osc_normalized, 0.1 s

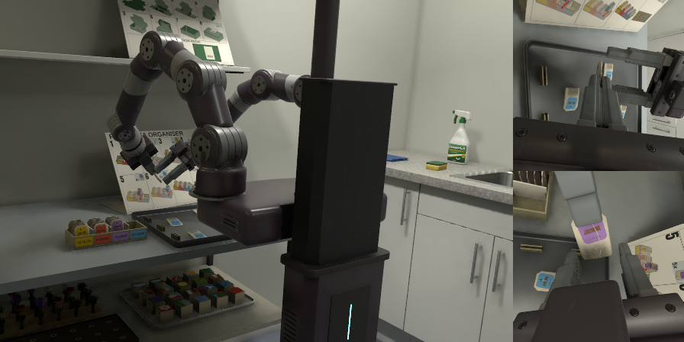R 567 90 156, 19 73 -66, 90 14 41, 50. L 545 138 180, 45 -61 -65, -18 -77 61, 1. Base. Camera -887 774 475, 79 -58 -18, -58 -81 5

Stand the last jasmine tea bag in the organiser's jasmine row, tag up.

[-0.027, -0.036, 0.011, -0.051, 0.155, -0.120, -0.07, -0.055, 0.056, 0.015, 0.113, -0.030, -0.112, 1.00, 0.000, 0.000, 0.000]
